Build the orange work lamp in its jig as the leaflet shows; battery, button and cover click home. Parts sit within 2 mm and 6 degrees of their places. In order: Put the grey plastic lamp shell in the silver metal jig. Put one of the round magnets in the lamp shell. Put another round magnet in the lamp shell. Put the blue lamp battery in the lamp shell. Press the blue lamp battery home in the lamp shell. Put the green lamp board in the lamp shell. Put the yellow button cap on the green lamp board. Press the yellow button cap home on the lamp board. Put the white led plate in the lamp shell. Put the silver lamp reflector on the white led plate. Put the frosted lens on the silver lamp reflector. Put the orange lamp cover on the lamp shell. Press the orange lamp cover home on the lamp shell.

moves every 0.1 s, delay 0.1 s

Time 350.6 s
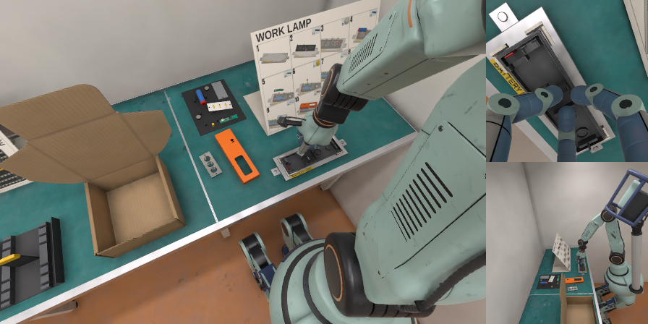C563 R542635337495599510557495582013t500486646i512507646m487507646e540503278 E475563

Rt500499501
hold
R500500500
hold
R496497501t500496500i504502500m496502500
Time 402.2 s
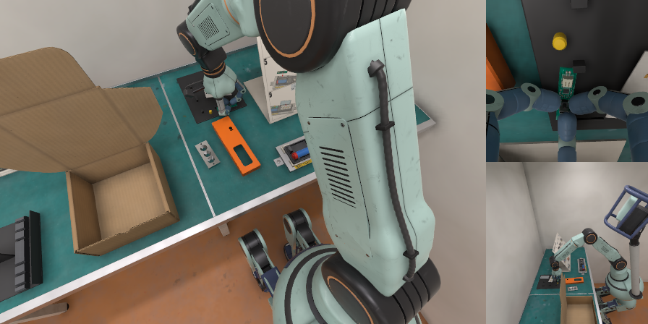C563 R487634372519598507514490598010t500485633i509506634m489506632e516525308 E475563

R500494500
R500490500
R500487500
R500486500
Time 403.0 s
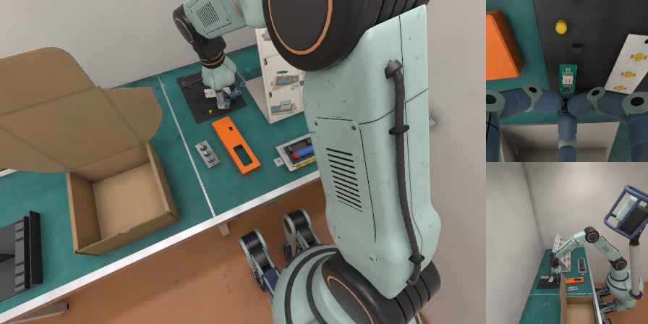C563 R487626372519598507514490598007t500486633i507505633m490506632e518522305 E475563

R501490497499500500500
R503482491499499500500
R508482475497498501500
R515487459495498502500
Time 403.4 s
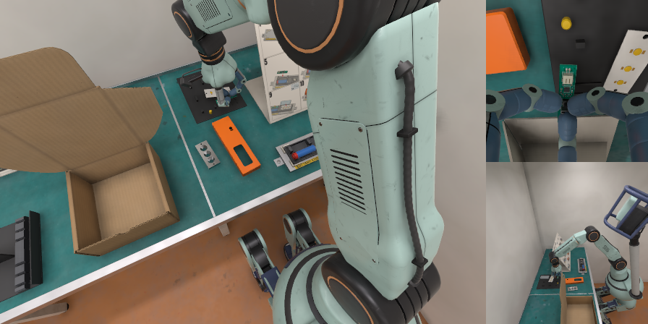C563 R488621369519598506513491599007t500486633i507505633m490506632e521518301 E475563

R525493453494498502500
R534498454494498502500
R543500461493498502500
R550500469493497502500
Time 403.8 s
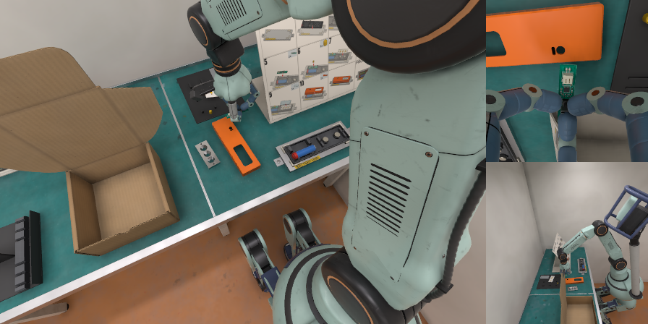C563 R500619349515599499510499599007t500486633i507505633m490506632e531508287 E475563

R555501476493497501500
R557501480493498501500
R553502484494498501500
R546503487495498501500
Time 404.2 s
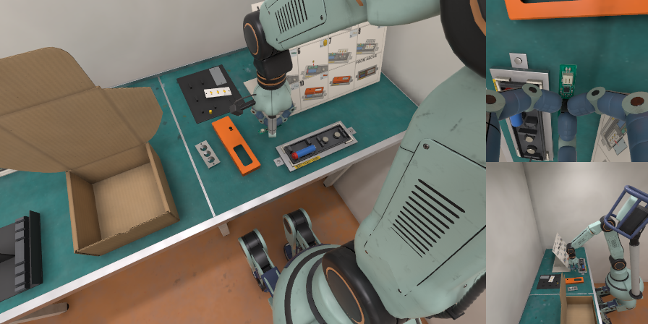C563 R523619339512599490506509599007t500486633i507505633m490506632e538504279 E475563

R537507489496499500500
R527510492497499499500
R516513496498499499500i499499500m502498499
R507514498
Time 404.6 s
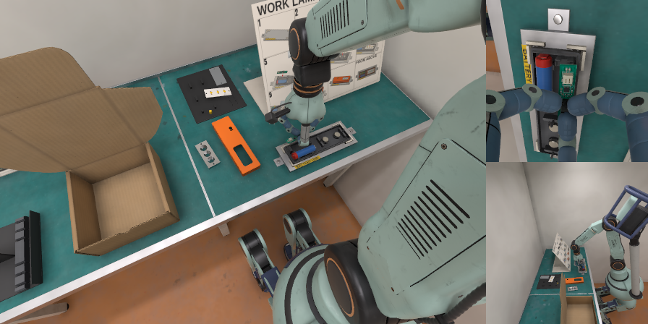C563 R537622334511598485504514599007t500486633i507505633m490506632e539504279 E475563

R502509499
R501503500
Ri498498498
hold
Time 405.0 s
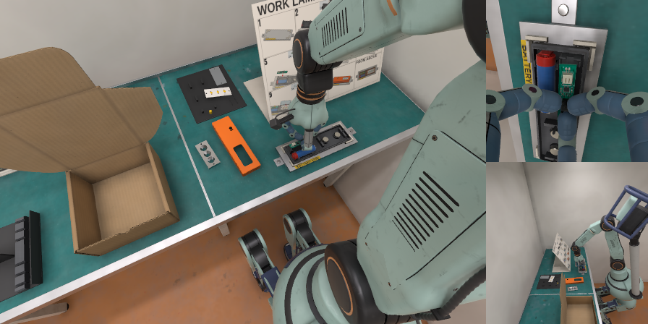C563 R538626334512598485504515599007t500486633i507505633m490506632e538505281 E475563

hold
R500502500500501501500
R500504500500501502500
R500506500
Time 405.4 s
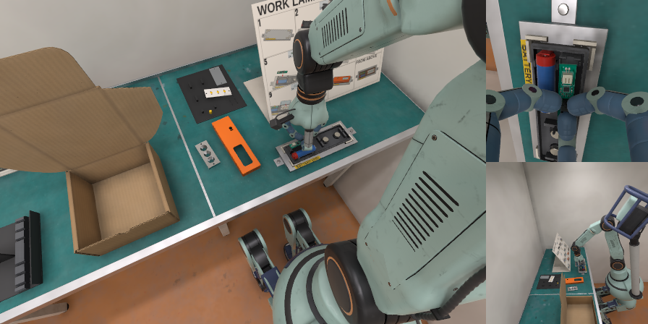C563 R538626334511598485504515599007t500486633i507505633m490506632e538505281 E475563

R500506500
hold
R500501500
hold
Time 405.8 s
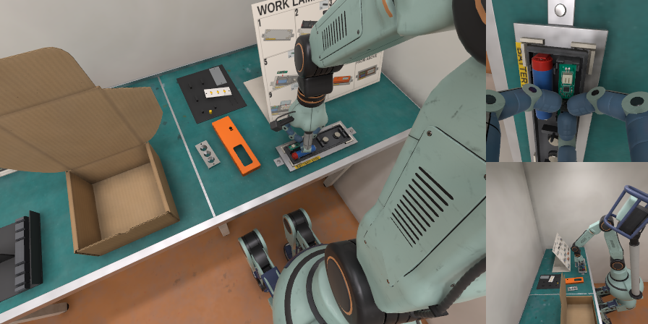C563 R538628334510598485505515599007t500485633i507505633m490506632e538505282 E475563

hold
hold
Rt500501499i501500499m499500500
Rt500498499i505502500m496502501
Rt500496499i508504500m494503501
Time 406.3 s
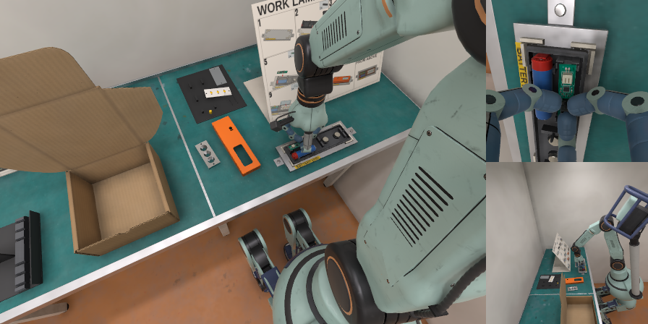C563 R538628334510598485504515599008t500485633i508505632m490506632e538505282 E475563

Ri508504501m494504501
Ri508505501m494503501
Ri508505502m495503502
Ri508505502
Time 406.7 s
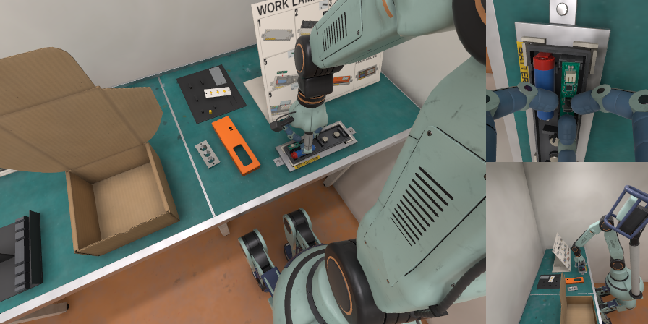C563 R538628334510598485504515599021t500482632i516509632m484509632e538505282 E475563

R500499500i501501500m500500501
R500495500i499499500
R500489500i498498500
R500484500m501500499
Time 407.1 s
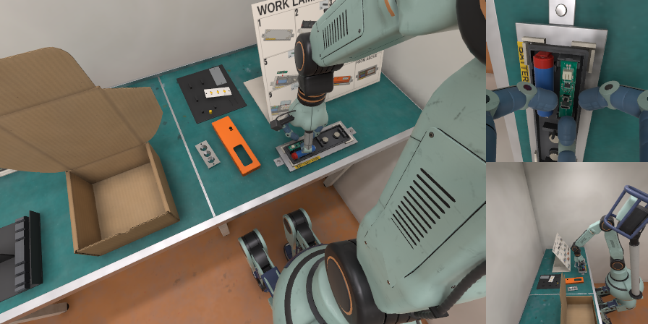C563 R538626334510598485504515599022t500481632i517510633m483509633e539505280 E475563

R500481500
R500483500
R500488500
R500493500
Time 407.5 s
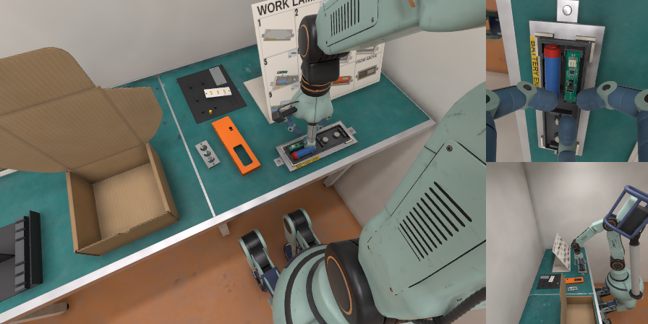C563 R538619334510598485504515599021t500481632i516509633m484509632e539503276 E475563

hold
hold
hold
R494495501501497501500t500501499i497499498m502499499
R486490503501493501500t500504498i493496496m506496497
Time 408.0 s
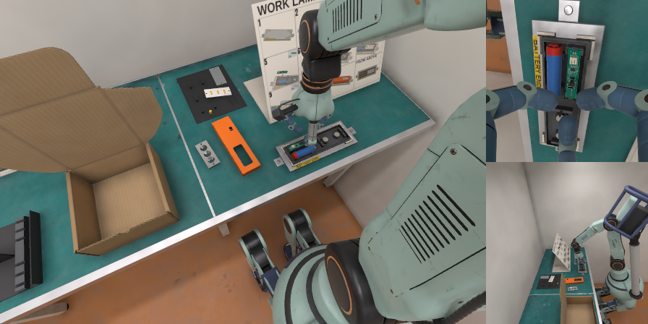C563 R538618334510598485504515599021t500481632i516509633m484509632e539503274 E475563

R473492506501486501500t500502499i497498498m502498499
R459497510502479502500t500505498i494497497m506496497
R449501513502473503500t500499502i503502502m497501502
R446503514502471503500m497502502
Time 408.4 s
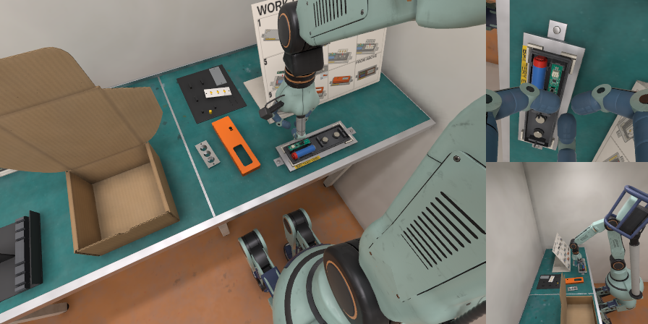C563 R524615338511599490479512597010t500486630i511506630m489506630e538504277 E475563

R444504518502469504500
R445504521502469505500
R448504525501470505500
R450504529501469505500
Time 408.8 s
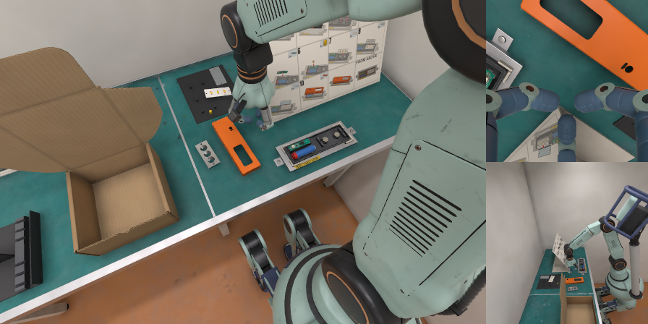C563 R500617346509600497437508577018t500483633i515508632m485508632e531508287 E475563

R453505531501471505500
R458505530500473505500
R466507526500477504500
R472511522500482503500
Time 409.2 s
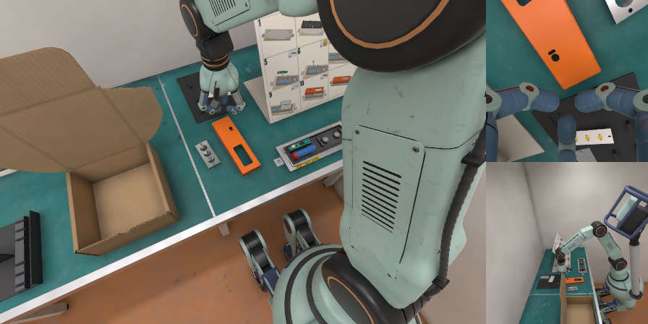C563 R480619359503600499410503544018t500483633i515508632m485508632e522516298 E475563

R481515516500488502500
R487517511500491502500
R493518506
R498515502
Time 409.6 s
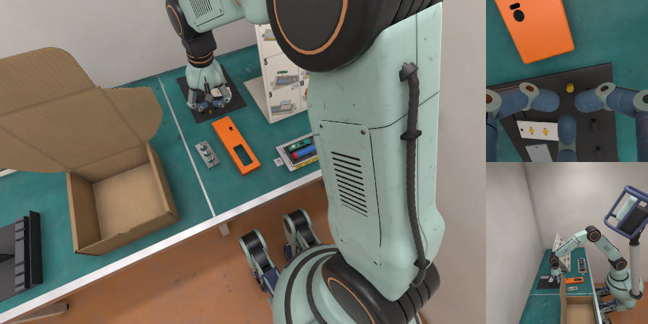C563 R472625365501600499404501528018t500483633i515508632m485508632e517522304 E475563

R500509500
R500503500
hold
R500500500500499500500
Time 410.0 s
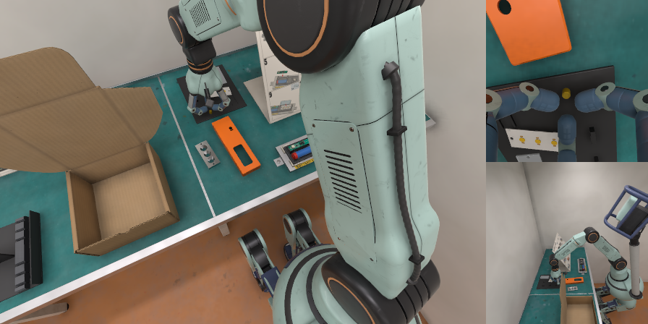C563 R472629365500600499404500528018t500483633i515508632m485508632e517522305 E475563

hold
hold
R501506500
R501513500
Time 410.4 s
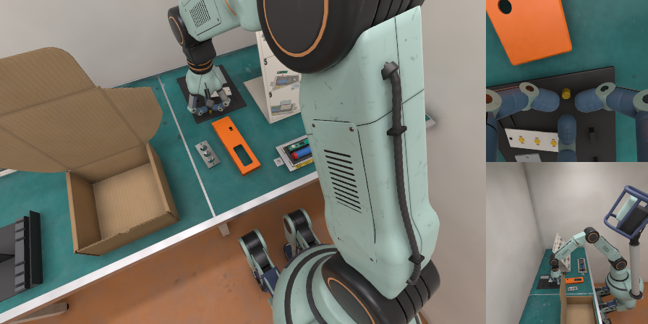C563 R472629365500600499404500527018t500483633i515508632m485508632e516523305 E475563

R501515501
R500513501
R500508500
hold
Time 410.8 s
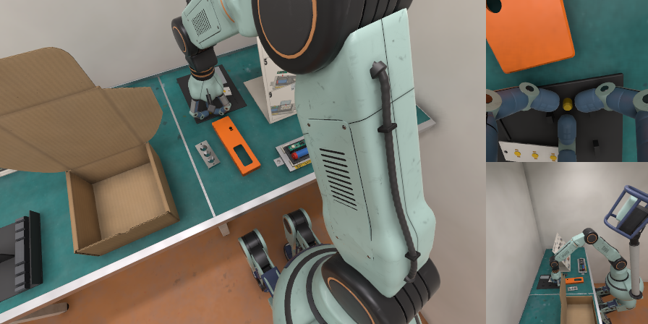C563 R472635365500600499404501527018t500483632i515508632m485508632e515525307 E475563

Rt500505500i496498500m504498500
hold
Rt500505500
Rt500504500i496498500m504498500
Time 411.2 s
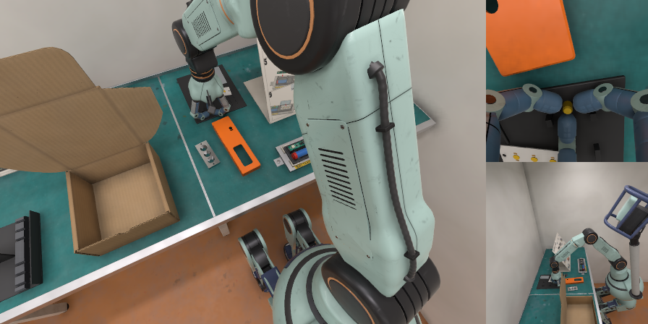C563 R472635365500600499404500527009t500488632i511507632m489507632e515525307 E475563

Rt500504501i496498501m504498501
Rt500502501i499499501m501499501
Rt500500499i498499498m502499498
Rt500500498
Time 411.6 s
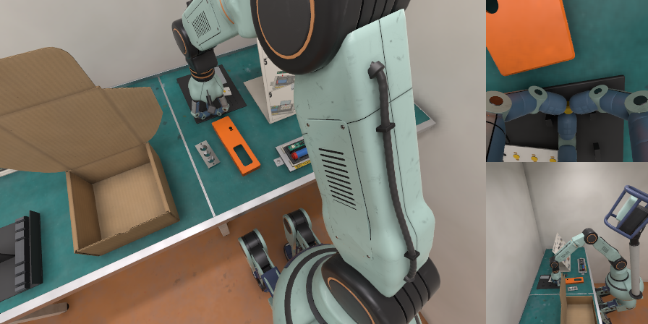C563 R472634365500600499404500527006t500491633i510506633m490506633e515524307 E475563

hold
hold
Ri499499499m501499499
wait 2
R500497500
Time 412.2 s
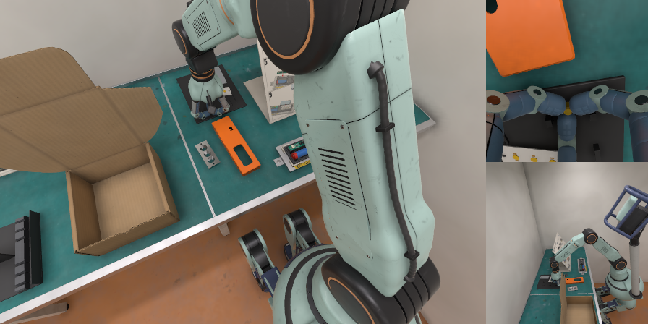C563 R472635365500600499404500527006t500490632i510506632m490506632e515525307 E475563

R500493500
R500490500
R500488500
R500487500
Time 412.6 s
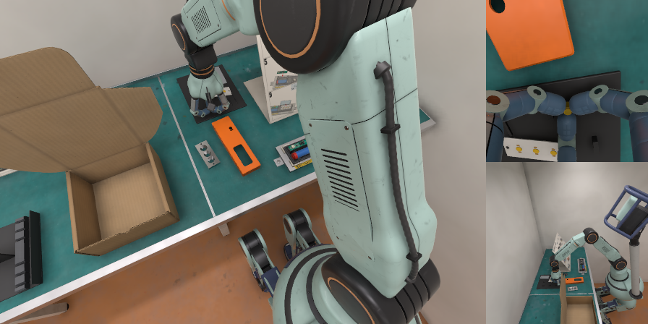C563 R472631365500600499404500527006t500490632i510506632m490506632e516523306 E475563

R500488500
R500492499
hold
hold
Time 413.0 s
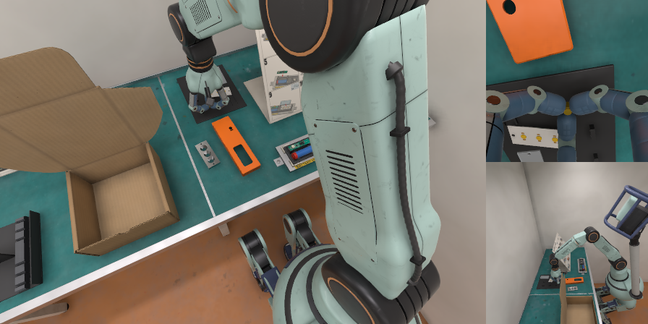C563 R472627365500600499404500527006t500490632i510506632m490506632e517522304 E475563

hold
R502490499
R507480495500501500500
R522480483500504500500
R537485471500506500500
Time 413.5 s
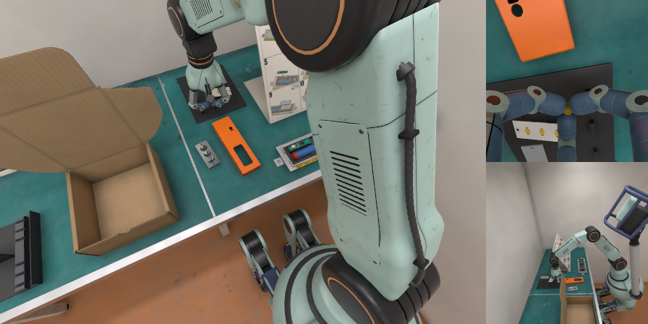C563 R475622363500600499404500528006t500490632i510506632m490506632e521517300 E475563

R546491465500508500500
R549497464499508500500
R552500466499508500500
R555500469499509499500
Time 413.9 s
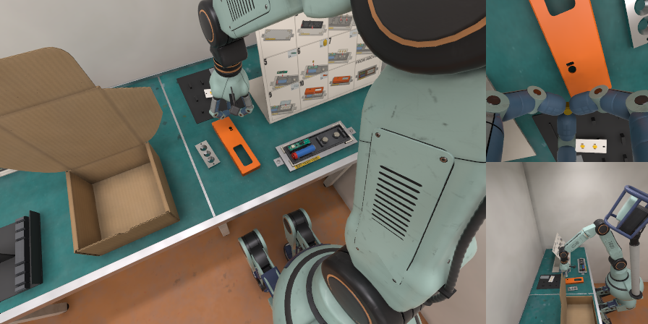C563 R495619349499600500408499539006t500490632i510506632m490506632e533507284 E475563

R557500474499509499500
R558500479499509499500
R555501483499508499500
R551503485499507499500
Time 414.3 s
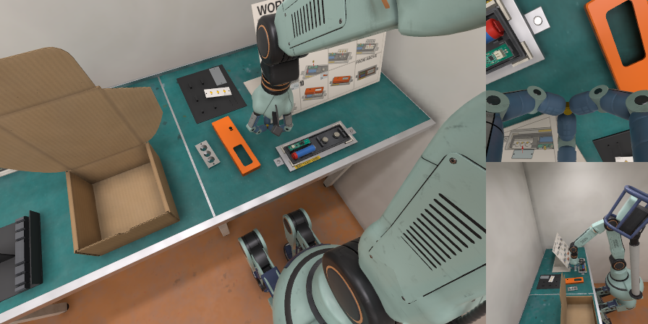C563 R520619338499600499414499551006t500490632i510506632m490505632e540502272 E475563

R541505489499506499500
R531508493499504499500
R519512496
R509514498500501499500
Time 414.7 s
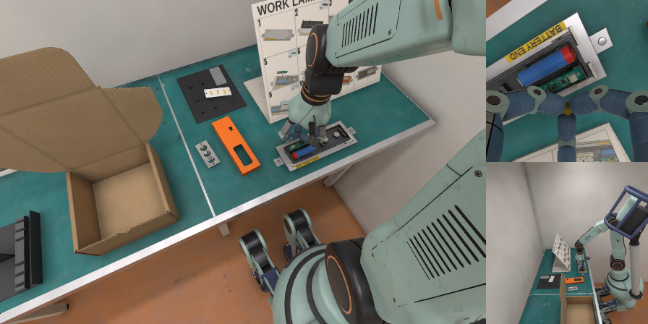C563 R536622333498600498418500557006t500490632i510506632m490505632e540502270 E475563

R504509499
hold
R500500500
hold
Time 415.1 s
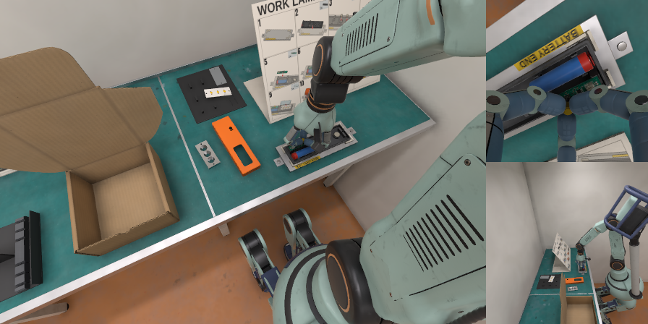C563 R537625333499600498418500558006t500490632i510506632m490505632e540502271 E475563

hold
R500502500500501499500
R499505501499501499500
R499506501
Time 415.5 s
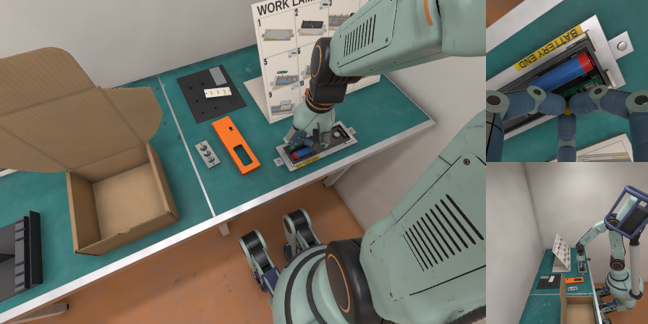C563 R537626333500600498419501559006t500490632i510506632m490505632e540502273 E475563

R500505500
hold
R500501500
hold
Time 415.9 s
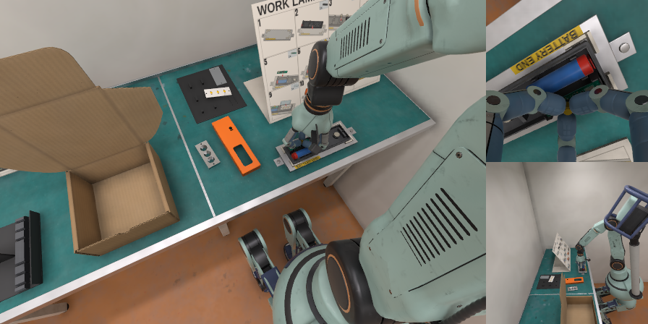C563 R537627333500600498419502559006t500490632i510506632m490505632e539503274 E475563

hold
hold
Ri500499500m501500500
Rt500499500i501501500m499501500
Rt500497500i503502500m497502500
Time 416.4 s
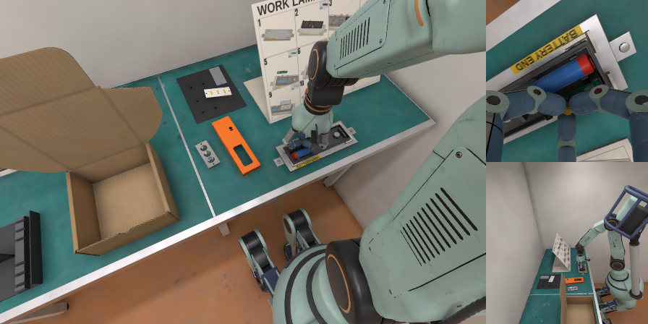C563 R537627333500600498419502559007t500490632i511506632m490506632e539503274 E475563

Rt500497500
Ri501501500m498501500
hold
hold
R500494500501500500500
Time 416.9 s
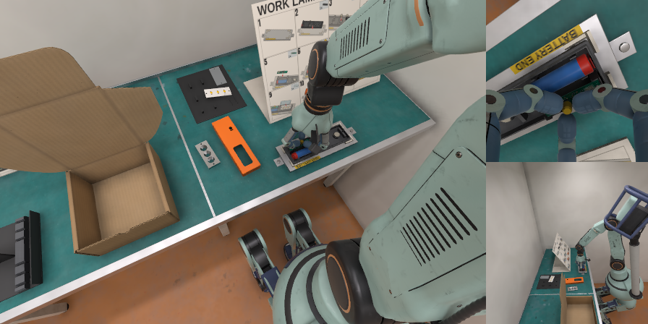C563 R537627333500600498419502559012t500487632i512507632m487507632e539503274 E475563

R500488500502500500500t500504501i497498501m503498501
R500491500
Rt500504501i496498501m504498501
Rt500504500i496497500m504498500
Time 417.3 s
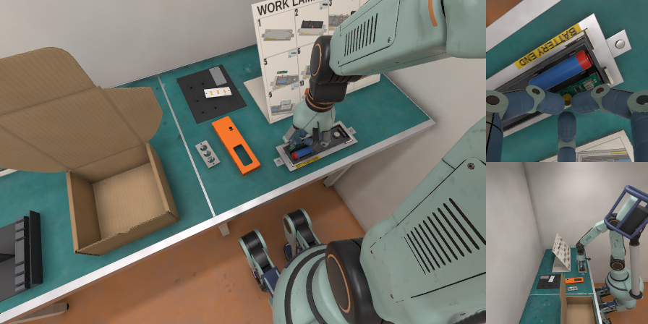C563 R537624333500600500419500559006t500490632i510506633m490506633e540502270 E475563

Rt500505500i495497500m505498500
Ri495497500m505497500
Rt500501499i498499499m501499499
R500501500t500504498i495497497m504497497
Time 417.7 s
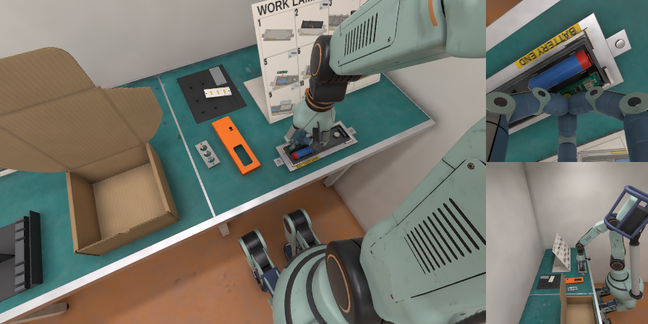C563 R537624333500600499419501559000t500493634i507504634m493504634e540502270 E475563

R500503500i495497496
R500504500t500504498
R500505500
R500506500t500504497i494496496m506496496
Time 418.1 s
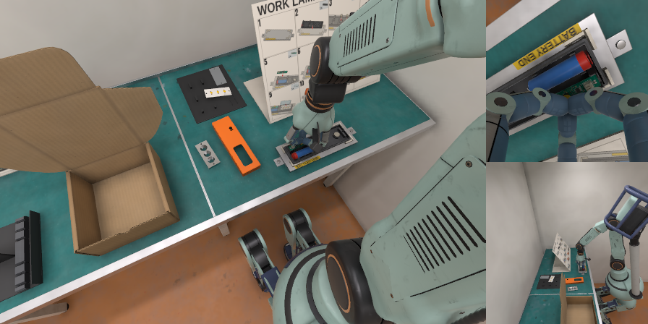C563 R537625333500600499419500559000t500494633i506504633m493504633e540502271 E475563

R500507500i494496496
Rt500504498
hold
hold
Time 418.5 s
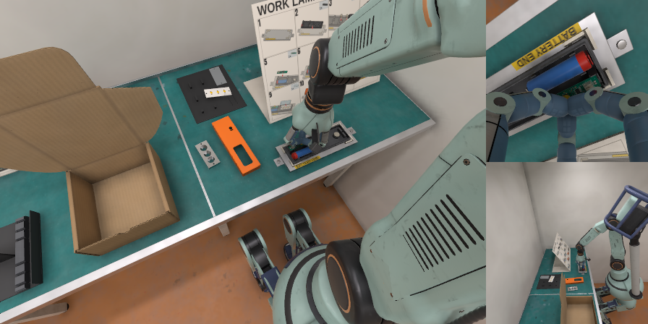C563 R537625334500600500419500559000t500494632i506504632m493504633e540502272 E475563

R500499499
R500493499
R500487500
R500483500t500505497i493496495m507496495
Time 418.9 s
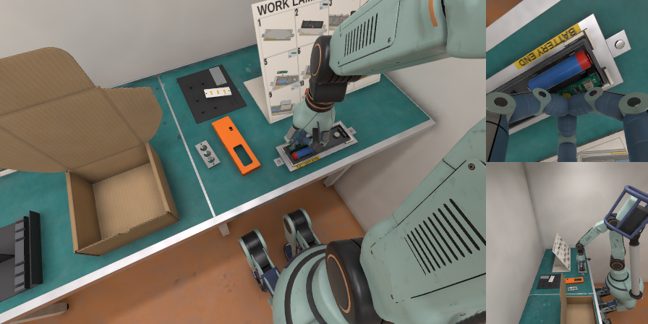C563 R537621333500600500419500559000t500494633i506504633m493504633e540502269 E475563

R500483500t500506496i493495494m507495494
R500486500i492495494m508495494
R500492500t500507496i491494493m509495493
Rm509494493
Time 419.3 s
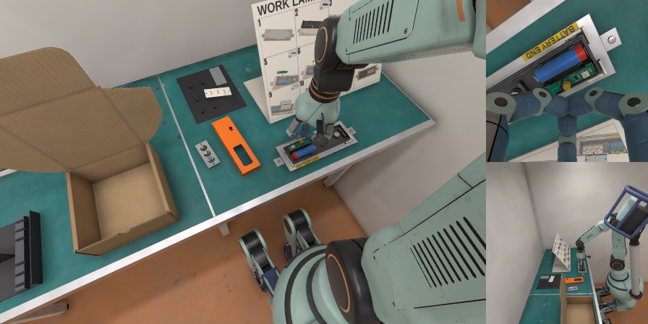C563 R537617333500600500419500559000t500494633i506504633m493504633e540501265 E475563

Rt500503498i495497497m504497497
R500500500t500502498i497498497m503498497
R499499500
R492494500t500495500i503501499m498501499
R481490501500501501500t500483502i513508500m487507500
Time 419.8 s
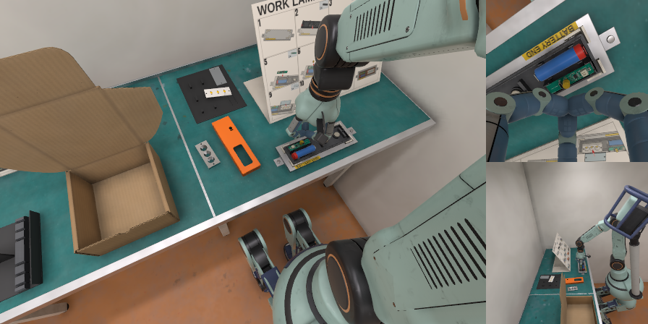C563 R536615333500600499419501559000t500493632i507505633m493505633e541501264 E475563

R464493502500502502500t500477501i520511500m481511500
R449499505499502502500t500480500i518510500m483510500
R441503512498502503500i511506500
R441505520498503504500
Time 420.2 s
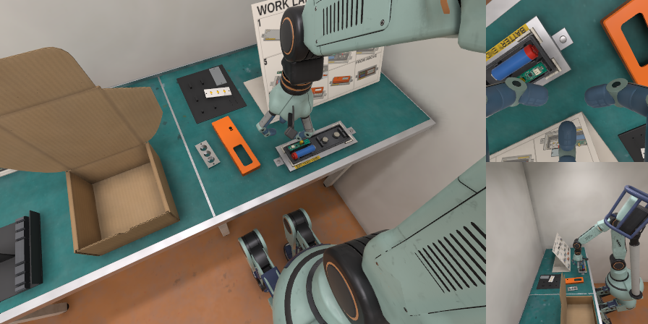C563 R516614336498600498421500561044t500469633i526515633m475515633e541502270 E475563

R443506528499503504500t500500499i501500500
R446505534499503504500m499500500
R450505538499503503500
R454506542499503503500
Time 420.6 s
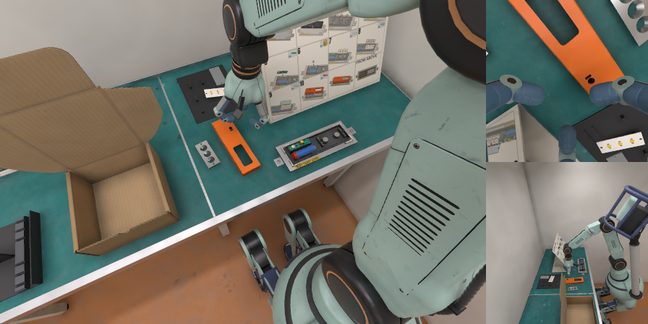C563 R492616350495600496424499565046t500469632i527515633m473516633e532508287 E475563

R459506547499503504500
R464506551499503504500
R474506551500503503500
R483507549500503503500
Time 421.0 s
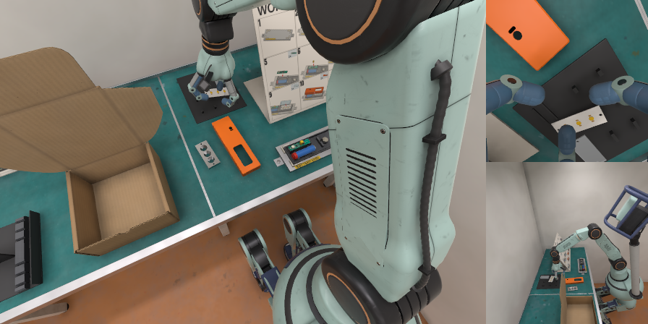C563 R476618370491599494427497568046t500469632i527515633m473516633e521521305 E475563

R489511540501502503500
R493516528501501502500
R497518515
R499517507
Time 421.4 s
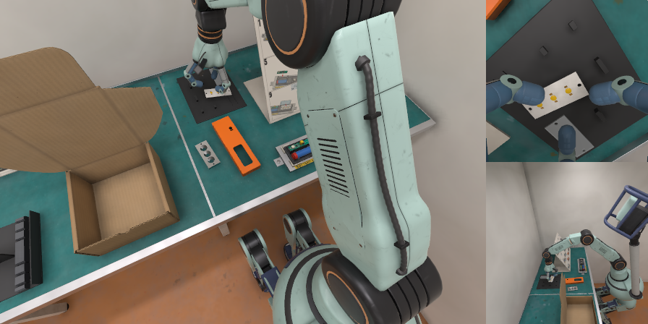C563 R472624383488599494428496570046t500469632i527515633m473516633e518531315 E475563

R500510502
hold
hold
hold
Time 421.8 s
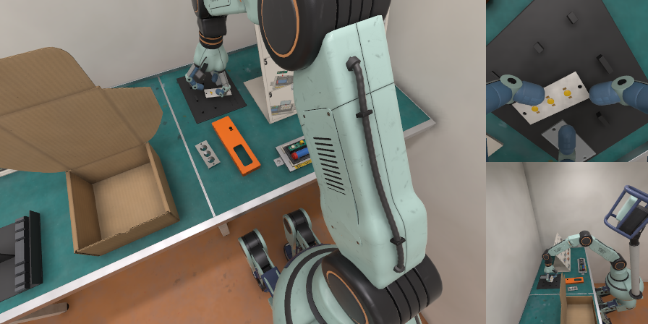C563 R472627384488599495428495570046t500469632i527515633m473516633e517531316 E475563

R500507500500501500500
R500513500
R500515500
R500513500
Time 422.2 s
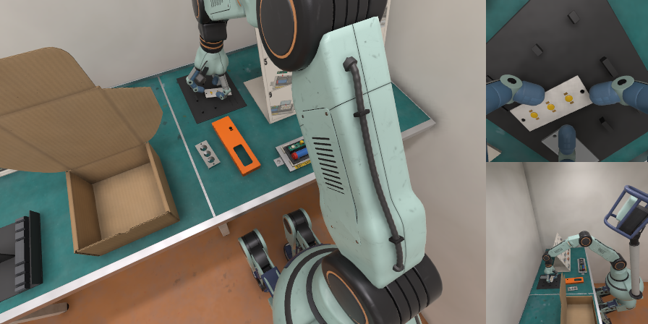C563 R472631384488599495429495570046t500469632i527515633m473516633e517533317 E475563

R500507500
hold
hold
Rt500509500i495498500m505497500
hold
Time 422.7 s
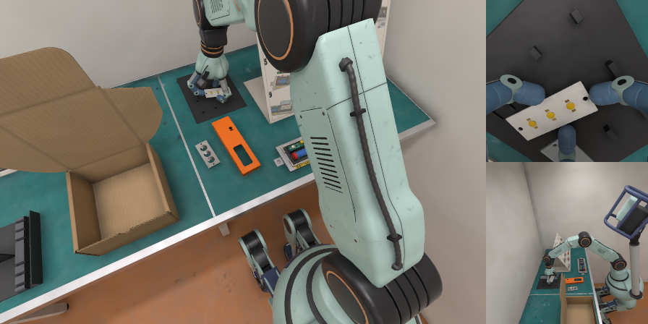C563 R472633384488599495429495570046t500469632i527515633m473516633e516534318 E475563

Rt500506500i496498500
Rt500499500i499499499m502499499
Rt500500499i498498498m502498498
hold
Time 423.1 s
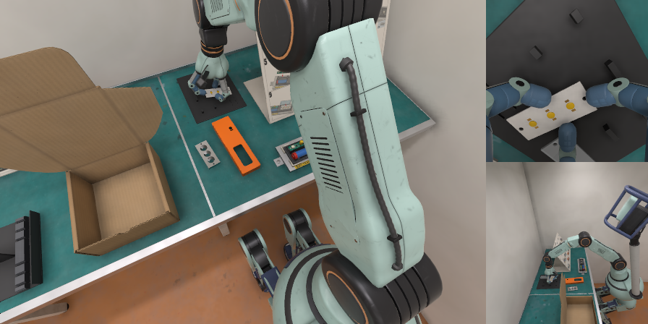C563 R472633384488599495429495570037t500474632i524514632m476514632e516533317 E475563

Ri499499499
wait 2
R500498500
R500494500
R500489500
R500487500
